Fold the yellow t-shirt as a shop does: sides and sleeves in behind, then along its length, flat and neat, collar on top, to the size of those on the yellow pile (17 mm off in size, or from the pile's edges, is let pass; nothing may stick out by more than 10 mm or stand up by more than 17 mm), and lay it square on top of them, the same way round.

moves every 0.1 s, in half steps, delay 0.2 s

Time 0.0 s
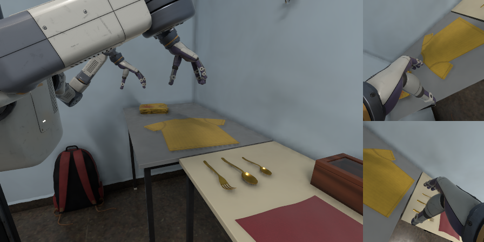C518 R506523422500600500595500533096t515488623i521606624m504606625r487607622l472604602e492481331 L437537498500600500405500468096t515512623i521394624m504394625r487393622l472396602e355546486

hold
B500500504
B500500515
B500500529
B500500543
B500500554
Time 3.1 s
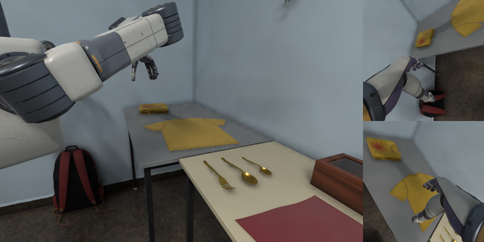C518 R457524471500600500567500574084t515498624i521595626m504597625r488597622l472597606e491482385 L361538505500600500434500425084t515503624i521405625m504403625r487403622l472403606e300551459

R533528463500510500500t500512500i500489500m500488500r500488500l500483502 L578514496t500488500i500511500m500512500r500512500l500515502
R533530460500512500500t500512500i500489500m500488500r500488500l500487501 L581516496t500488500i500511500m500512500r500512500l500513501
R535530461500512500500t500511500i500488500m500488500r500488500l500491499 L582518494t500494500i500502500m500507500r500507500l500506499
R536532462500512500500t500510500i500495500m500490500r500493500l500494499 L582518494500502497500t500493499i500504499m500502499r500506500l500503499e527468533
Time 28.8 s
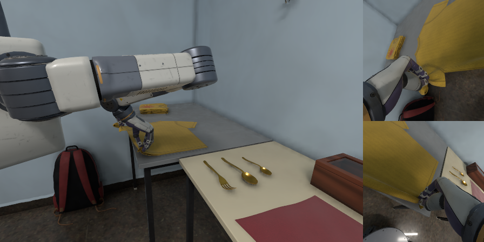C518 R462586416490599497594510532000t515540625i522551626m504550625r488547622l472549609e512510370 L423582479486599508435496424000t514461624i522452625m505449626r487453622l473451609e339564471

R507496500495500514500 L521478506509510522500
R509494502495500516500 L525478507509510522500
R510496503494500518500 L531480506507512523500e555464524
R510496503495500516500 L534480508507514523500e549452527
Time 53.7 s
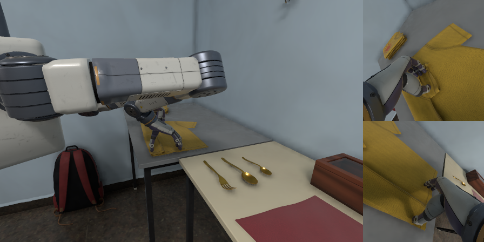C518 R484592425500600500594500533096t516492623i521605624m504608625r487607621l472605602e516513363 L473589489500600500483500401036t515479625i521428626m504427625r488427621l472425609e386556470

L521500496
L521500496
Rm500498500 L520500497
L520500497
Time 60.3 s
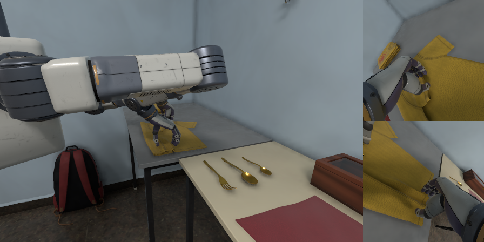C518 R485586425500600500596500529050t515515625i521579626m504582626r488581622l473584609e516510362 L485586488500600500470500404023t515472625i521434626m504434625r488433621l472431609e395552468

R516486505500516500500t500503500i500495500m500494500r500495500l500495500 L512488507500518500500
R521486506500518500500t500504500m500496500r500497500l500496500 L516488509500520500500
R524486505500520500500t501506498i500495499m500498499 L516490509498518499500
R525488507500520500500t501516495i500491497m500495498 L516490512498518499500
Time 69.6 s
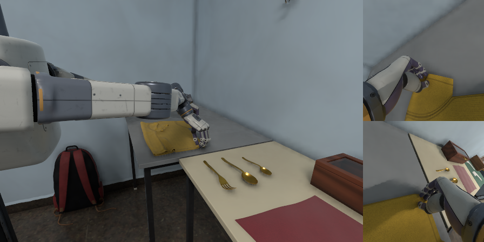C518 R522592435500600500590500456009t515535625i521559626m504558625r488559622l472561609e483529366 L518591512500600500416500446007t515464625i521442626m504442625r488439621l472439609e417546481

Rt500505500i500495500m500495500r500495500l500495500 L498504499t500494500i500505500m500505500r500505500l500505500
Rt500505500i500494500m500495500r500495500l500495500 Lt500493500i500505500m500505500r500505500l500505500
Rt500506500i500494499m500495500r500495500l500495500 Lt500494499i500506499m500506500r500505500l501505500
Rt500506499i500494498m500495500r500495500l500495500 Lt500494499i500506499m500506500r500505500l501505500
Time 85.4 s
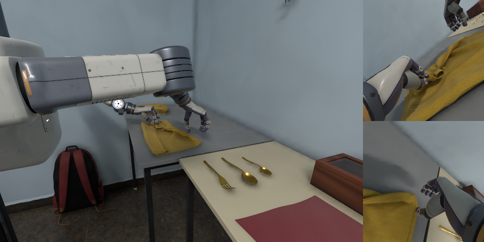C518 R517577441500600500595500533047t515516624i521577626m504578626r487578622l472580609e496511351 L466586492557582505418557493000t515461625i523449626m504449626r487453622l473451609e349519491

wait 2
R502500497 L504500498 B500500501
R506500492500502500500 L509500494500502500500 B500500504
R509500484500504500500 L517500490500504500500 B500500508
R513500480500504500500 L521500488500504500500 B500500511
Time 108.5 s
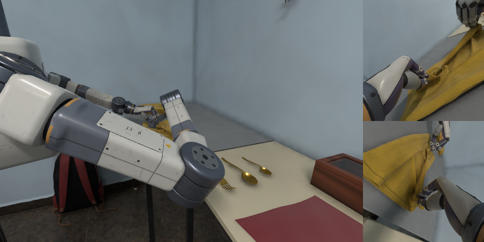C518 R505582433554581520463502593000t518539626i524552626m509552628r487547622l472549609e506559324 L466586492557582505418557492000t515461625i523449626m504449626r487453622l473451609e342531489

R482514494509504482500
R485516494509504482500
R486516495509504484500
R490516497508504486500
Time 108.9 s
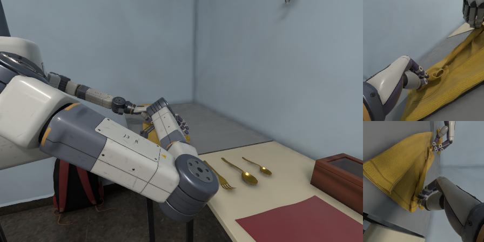C518 R502584432564573523466500594000t518539626i524552626m509552628r487547622l472549609e503563322 L466586492557582505418557492000t515461625i523449626m504449626r487453622l473451609e342531489

R490516497505504486500
R492514497506504489500
R495510496504502491500
R497508498502502494500
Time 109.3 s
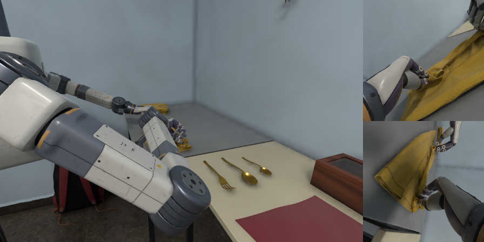C518 R500587431572565525469498595000t518539626i524552626m509552628r487547622l472549609e500568320 L466586492557582505418557492000t515461625i523449626m504449626r487453622l473451609e342531489

hold
hold
hold
hold
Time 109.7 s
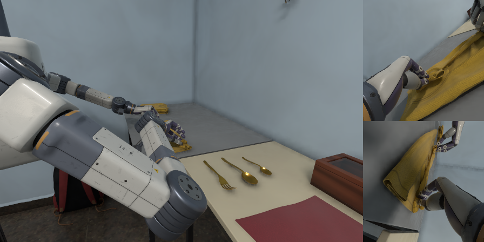C518 R499588431574562525470497595000t518539626i524552626m509552628r487547622l472549609e498571320 L466586492557582505418557492000t515461625i523449626m504449625r487453622l473451609e342531489

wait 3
R504498501
R508498503
R509498504
R508498503
R504498501
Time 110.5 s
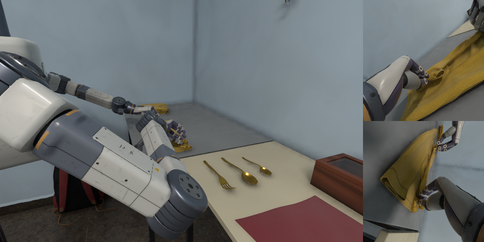C518 R501588432574562525470497595000t518539626i524552626m509552628r487547622l472549609e498570320 L466586492557582505418557492000t515461625i523449626m504449625r487453622l473451609e342531489

R503500500
hold
hold
hold
hold
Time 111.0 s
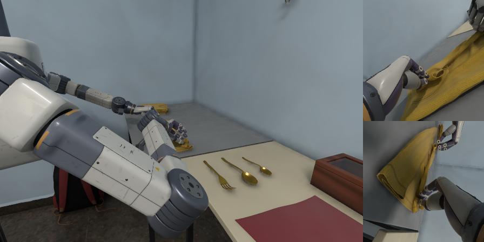C518 R501587432574562525470497595000t518539626i524552626m509552628r487547622l472549609e498570320 L466586492557582505418557492000t515461625i523449626m504449625r487453622l473451609e342531489

Rt501533484i495484493 L500498500t504467485i496519492r500499500l500499500
R500498500t500522491i496491496m496493495r500506500l499506501 L498496499t503479491i498507497m500501498r500493500l499495500
Rt498501497i498505499m495507497r499515500l498515501 L498496499t501500497i499493500m500490500r500488501l498487501
R500498500t498487499i499514500m497513499r500520500l500520500 L497496500t501512499i499485501m500488500r500478502l498481500
R500498500t499485499i499515500m498512499r500517501l501517500 L497496500t501516500i499484499m500488499r500485500l500482500
Rt499485501i499513500m499512500r501508500l501508499 L498494499t500516501i499486499m500489500r500491499l501490499
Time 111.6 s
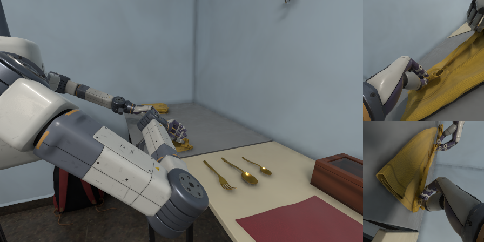C518 R501587432574562525470497595005t516538624i522558625m505558625r487560622l471562610e499570320 L466585492557582506418557492004t515462623i522443626m504442625r487441623l471440610e342530489

R496496499498500506500t500494500i500505499m499506499r500503499l501503499 L498494496499498504500t500507500i499494499m500493500r500497498l502496499
R492492497498500513500m500503500r500501499 L495494496498496509500t500501500i500499500
R491488498497500518500t500501500i500499500 L495490496497496510500
R491486498494502521500 L494492498498494513500
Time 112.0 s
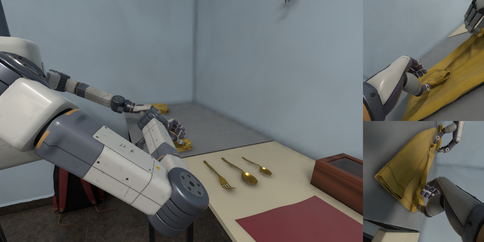C518 R500586431571566525470497595029t515525624i521569625m504569625r487568621l473570609e499569320 L465584492554584506417555491030t515476624i521431625m504431625r487432621l473430609e343525490

R490484500493502522500 L496490499496494515500
R492484501492502524500 L494488501497494518500
R494484501489502527500 L494486501497492518500
R496482499491502528500 L497486500496490519500
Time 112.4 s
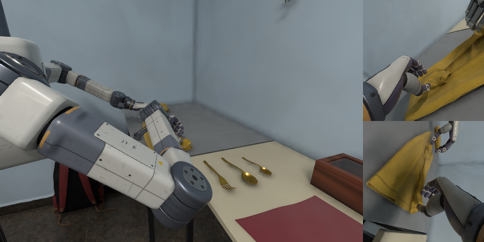C518 R498584431562576521471497596028t515525624i521568625m504569625r487569621l473571609e501567322 L463582491547588505413547486028t515475624i521432626m504431625r487431621l473429609e345517491

R496480502491502528500e515476514 L500484500497492520500e537432498
R499480502491502528500 L502482501497492520500e535434494
R500480503491502528500 L504482501496492519500e536442492
R502480504491502528500 L508482503496492519500e533454493
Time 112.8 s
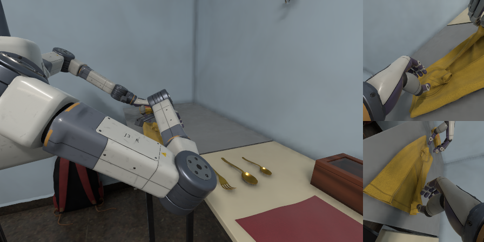C518 R497580431542589514474498596028t515525624i521568625m504569625r487569621l473571609e504561326 L462579492532595506408532479028t515475624i521432626m504431625r487431621l473429609e354499491

R506480505492500527500 L509482504497492518500e530464493
R508480506493500525500 L509482502497492518500e529468492
R506482505493502525500 L510482500497492518500e529470492
R508482506493502522500 L512482501496494515500e530470490
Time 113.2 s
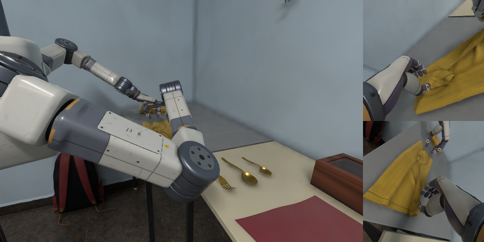C518 R497576432524597508475498597028t515525624i521568625m504569625r487569621l473571609e505558330 L463575492519598505406519472028t515475624i521432626m504431625r487431621l473429609e360491489

R509486504494502518500 L510486503496494512500e527474491
R509488504496502515500 L509488502497494510500e523480493
R506492502498500509500
hold
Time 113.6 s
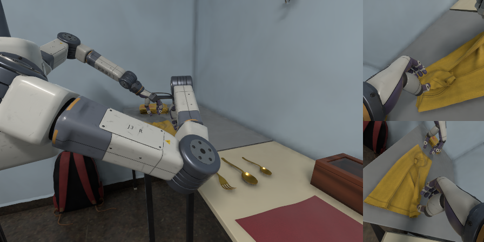C518 R498573433509600503476499597028t515525624i521568625m504569625r487569621l473571609e506556333 L465572493509600503406509468028t515475624i521432626m504431625r487431621l473429609e366485487

hold
hold
R510502503t500496500i500504500m500504500r500504500l500504500 L504502501499500502500t500505500i500495500m500495500r500495500l500495500
R521502506 L510504503499500504500e512504501
R527502508l500504500 L515506504m500496500e515512504
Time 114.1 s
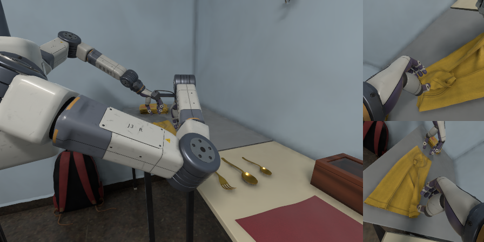C518 R498573433508600503476499597028t515525624i521568625m504569625r487569621l473571609e506556333 L465571493508600503406509467028t515475624i521432626m504431625r487431621l473429609e367485487

R530502510498498499500 L515508504499500504500e515512504
R532504511500498497500 L516510502e519510502
R532506511 L516510502499500504500e522510501
R531508509501498498500 L516512502498500506500e520512503
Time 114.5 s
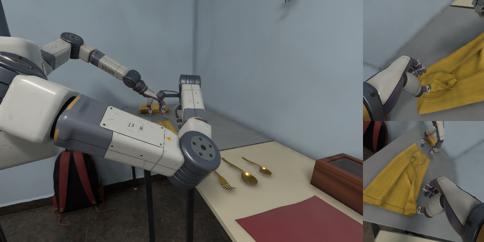C518 R503573434508600503475499597036t515522624i521572625m504572625r487573622l473575609e506555334 L468573493505600502406506467038t515480624i521427626m504426625r487426621l473425609e369487487

R531510509 L515514504498500506500e522518504
R528514509 L513518502498500506500e520518503
R527516508500498497500 L513520502496500505500e520518503
R522516507 L513520502498500506500e520518503
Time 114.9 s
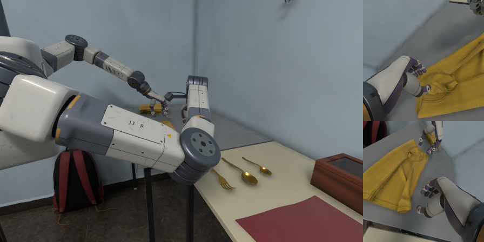C518 R510575436509599503474499597036t515522624i521572625m504573625r487573622l473575609e507554336 L471575494501600501406502467038t515480624i521427626m504426625r487426621l473425609e374489488

R521518506 L512520501498500506500e518520503
R516522505501498498500 L509522502498500506500e515522504
R513524502 L509524502498500506500e515524504
R509524502501498498500 L506524502e513520502
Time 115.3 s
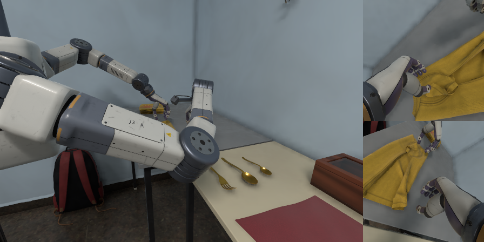C518 R516579438511599503473500596036t515521624i521572625m504573625r487573622l473575609e506554337 L474580494496600499406496467038t515480624i521427626m504426625r487426621l473425609e379495489

R506524502 L504524501499500502500e508522503
R503522502500500497500 L503522500e504526505
R502522501500500497500 L502522501e502522504
R500520500501498498500 L500518503e502522504
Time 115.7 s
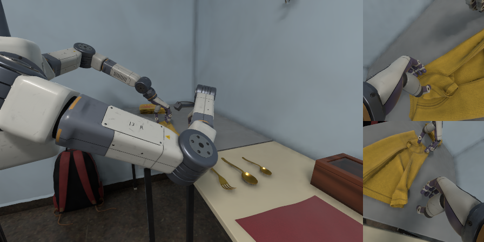C518 R518583439511599504472499596036t515521624i521572625m504573625r487573622l473575609e505556337 L475585494494600498406493467038t515480624i521427626m504426625r487426621l473425609e381498489

R501520498 L500516500e499522504
R501510498 L500510500
hold
hold
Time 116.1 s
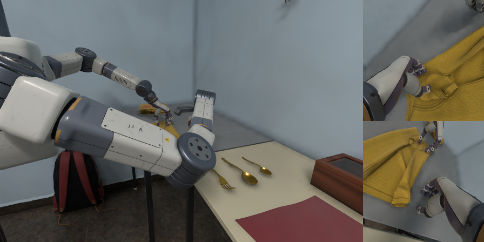C518 R518588439513599504471500596036t515521624i521572625m504573625r487573622l473575609e504557337 L475589495494600498406493467038t515480624i521427626m504426625r487426621l473425609e381503490

R500500500
R499500502
R493500502 L500502500
R486500502 Le493510502
R482500501 L500504500501500498500
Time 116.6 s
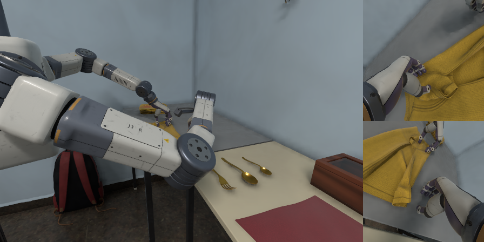C518 R518588439513599504471499596036t515521624i521572625m504573625r487573622l473575609e504557337 L475589495494600498406493467038t515480624i521427626m504426625r487426621l473425609e381503490

R483500502 Le489518504
R489500502 L498504499
hold
L500502500
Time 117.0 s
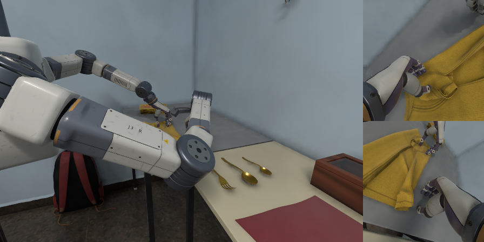C518 R515588439513599505471499596036t515521624i521572625m504573625r487573622l473575609e504558337 L475590494495600498406494467038t515480624i521427626m504427625r487426621l473425609e380506491

hold
Lt500506500i499494500m500495500r500494500l500495500
R496500499 L496502499t500518499i499482499m500485500r501486501l500486500
R490500497 L492502497t500520499i499480499m500485500r500486500
R486500495 L492500497t500518499i500482499m500486500r500490500l500492500
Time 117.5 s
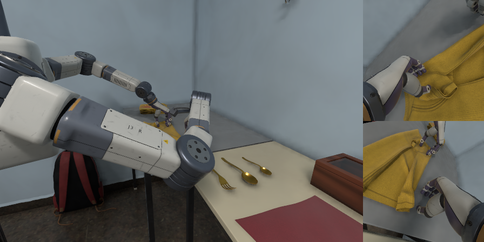C518 R514588439513599505471499596036t515521624i521572625m504573625r487573622l473575609e504558337 L475590494495600498406494467043t515482624i521424626m504424625r487423621l473422609e379507491

R486500495 L493502500i500489499m500492500
R484502495 L496502499t500499500m500495500l500499500
R482502494 L494502498t500491501i500504501m500501500r500504500l500503500
R482500494 L494500498500500500500t501481501i500512501m500506500
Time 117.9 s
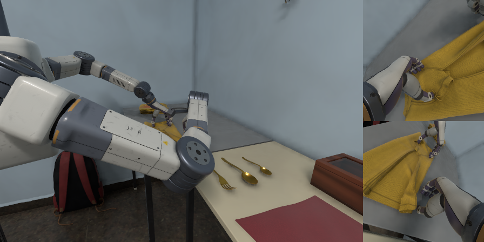C518 R511588438513599505471499596036t515521624i521572625m504573625r487573622l473575609e504559335 L473590494495600498406495467080t515502623i520404624m504408625r487411622l473410609e377507491

R481500496 L494502498t501473499i500519501m500510500
R479500494 L496502499t501476498i500517500m500510500r500503500l500501500
R480500493 L496502499t500487498i500512499m500509499r500507500l500506500
R483500492 Li500509499m500509500r500512500l500511500
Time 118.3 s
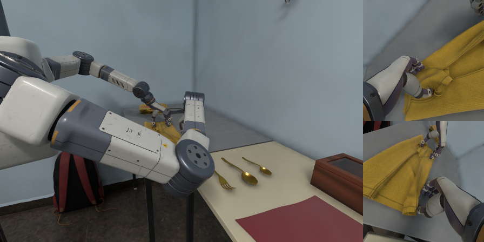C518 R507588437513599505471499596036t515521624i521572625m504573625r487573622l473575609e503560334 L472590494495600498406495467056t516485625i520414625m504413625r487415622l473413609e376507492

R485500494 Lt500501500m500508500r500512500l500512500
R488500496 Lt500503501i501503500r500509500l500509500
R490500497 Lt499504501m500503500r500506500l500506500
Lm500502500r500504500l500504500
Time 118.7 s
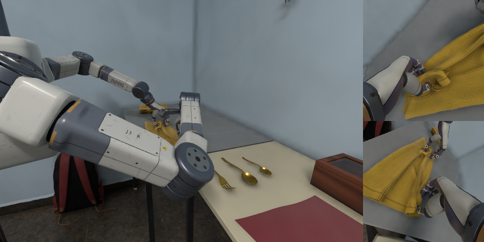C518 R503588435513599505471499596036t515521624i521572625m504573625r487573622l473575609e503561332 L472590493495600498406495467031t516473623i520427625m504426625r487427622l473425609e376507492

R497500500 Lr500503500
Lt500502501
Ll500501500
R500500500 Lr500501500
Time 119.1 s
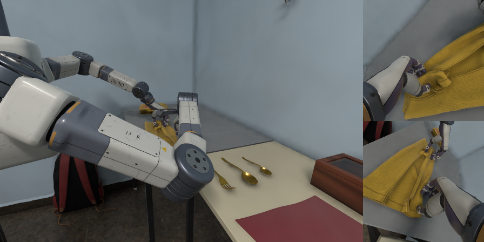C518 R502588435513599504471499596036t515521624i521572625m504573625r487573622l473575609e503562332 L472590493495600498406495467034t515477624i521428625m504428625r487433622l473431609e376507492

Lm500501501l500501500
Lr500501500l500501500
Lr500501500
Li500501501m500501500l500501500
Lr500501500l500501500
Lm500501500r500501500
Li500501500m500502500r500502500l500502500
Lt500499500
L500500500i500501500
R504496501 L500494500
R508494503 L500488500i500501500m500501500r500501500l500501500
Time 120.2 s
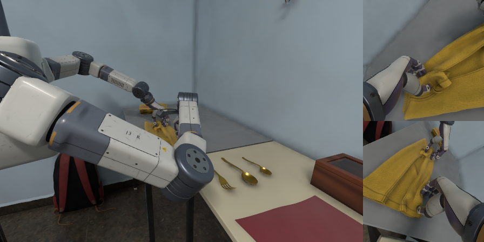C518 R502588435513599505471499596036t515521624i521572625m504573625r487573622l473575609e503562332 L472590493495600498406495467032t515477624i521429626m504430626r487435622l472433609e376507492

R505490504499500502500 L499486502501500498500
R503486502499500504500 L497484500t500499500i500501500m500501500
R503482502499500504500 L494482501500500497500
R503480502498500506500 L494480501i500501500m500501500
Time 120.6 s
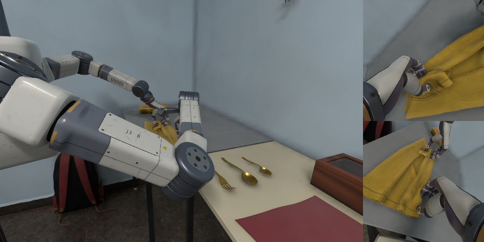C518 R503587436512599504471500596036t515521624i521572625m504573625r487573622l473575609e503560333 L472588493495600499406495467031t515476625i521430626m504431625r487436622l472434609e374506492

R502478504497500508500 L494480501501500498500i500500499m500499500r500498500l500498500
R504476505497500508500 L494478501501500498500t499512500i500488500m500486500r500483500l501483500
R504476505498500506500 L496476502501500496500t499519500i500480500m500479500r500476500l500478500e488486499
R504478505498500506500 L494476501i500483500
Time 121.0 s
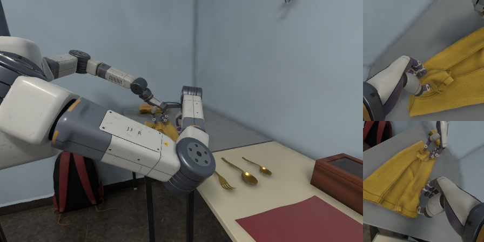C518 R503582436507600503471500596036t515521624i521572625m504573625r487573622l473575609e504558336 L470583494497600499406497467030t515476625i521431625m504431625r487435622l472433609e371504492

R504478505497500508500 L494478501501500498500r500488499l501492499
R505480504498500506500 L494482501501500498500l501498500
R503484502499500504500 L497484500r500498500
R502488501498500503500 L497486500l500499500
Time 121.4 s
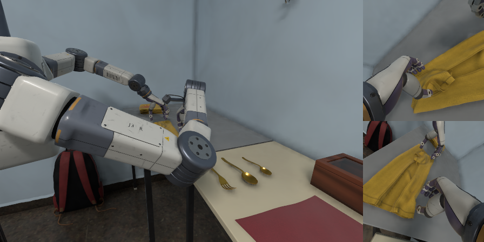C518 R504577437502600501471500596036t515521624i521572625m504573625r487573622l473575609e505555338 L469578494499600500406499467067t514494625i521412625m504411625r487412621l473412609e368502492

Ll499498499
hold
R500500500
hold
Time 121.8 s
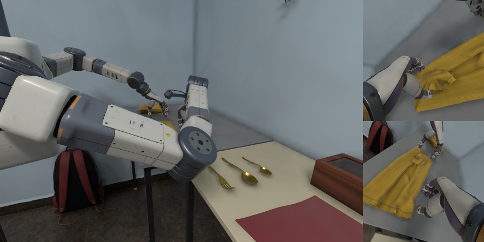C518 R504575437500600500471500596036t515521624i521572625m504573625r487573622l473575609e505554339 L469576494500600500405500467068t514495625i521412625m504411625r487411622l473411609e368501492

hold
R501500498502502501500 L504500498 B500500501
R505500496 L508500496500502500500 B500500503
R507500490500502500500 L509500494 B500500505
R508500489 L513500492501502498500 B500500507
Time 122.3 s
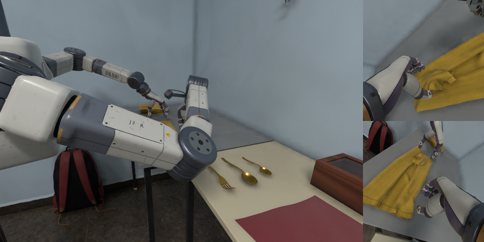C518 R504575437500600500471500596036t515521624i521572625m504573625r487573622l473575609e505554339 L469576494500600500406500467068t514495625i521412625m504411625r487411622l473413610e368501492

R511500486500504500500 L516500489501504498500 B500500508
R513500482 L520500487500504500500 B500500510
R514500478500504500500 L524500485500504500500 B500500512
R514500478500506500500 L526500485500506500500 B500500513
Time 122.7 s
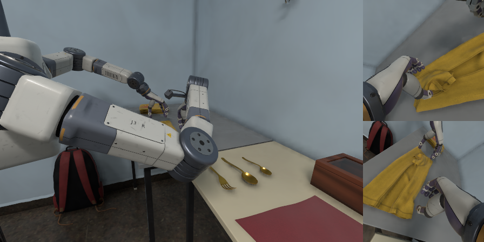C518 R504575437500600500471500596036t515521624i521572625m504573625r487573622l473575609e506555339 L469576494500600500405500467068t514495625i521412625m504411625r487411622l473413610e368502491

R517500475500508500500 L529500482500506500500 B500500515
R518502473500506500500 L533500480500506500500 B500500516
R520500470500506500500 L534500478500508500500e534494495 B500500517
R524500468500508500500 L537500478500508500500e536496495 B500500519
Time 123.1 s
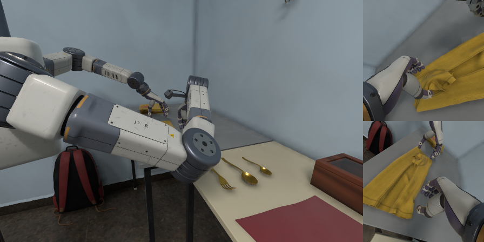C518 R504575437500600500471500596036t515521624i521572625m504573625r487573622l473575609e508555339 L469576494500600500406500467068t514495625i521412625m504411625r487411622l473413610e367502490

R524500465500508500500 L538498476500508500500e539498495 B500500520
R524500465500508500500 L539500475498508499500e539500495 B500500520
R525500464500508500500 L543500473498508499500 B500500521
R526500462500510500500 L543500473500508500500 B500500522
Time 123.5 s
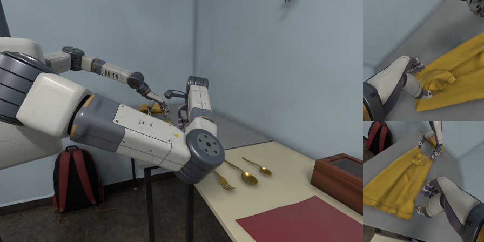C518 R504575438500600500471500596036t515521624i521572625m504573625r487573622l473575609e510556339 L469576494500600500405500467068t514495625i521412625m504411625r487411622l473413610e368501488

R527500461500510500500 L545500471500510500500 B500500523
R527500461497510500500 L546500472500510500500 B500500524
R526500459497508500500 L546500472500510500500 B500500524
R527502458500508500500 L547500471500510500500e544500491 B500500524
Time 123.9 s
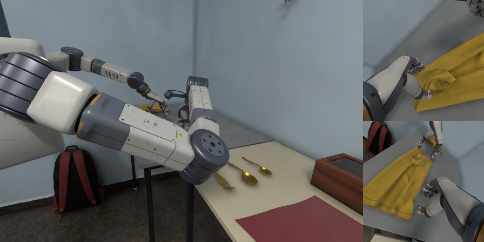C518 R504575438500600501471499596036t515521624i521572625m504573625r487573622l473575609e512556339 L469576494500600500406500467068t514495625i521412625m504411625r487411622l473413610e367502486

R527500461500510500500 L546500469500508500500e543496490 B500500523
R527500461500510500500 L547498471501508498500 B500500523
R527500461500510500500 L546500472500510500500 B500500523
R527500461500510500500 L543502473500510500500 B500500523
